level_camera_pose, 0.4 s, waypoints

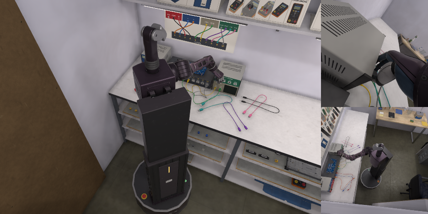R 412 1190 1287, 5 100 4, 88 -2 -47, 13, tips 8 26 104, 25 49 105, 3 54 106, -11 48 103, -23 47 92. Base. Camera 2125, -2 76 65, 100 3 0
R603798572505600504588498453013t500500500i500500500m500500500r500500500l500500500 B500500500

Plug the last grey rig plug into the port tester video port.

R603797574505600505588498453000t509534483i492484493m500486495r501496499l500498500
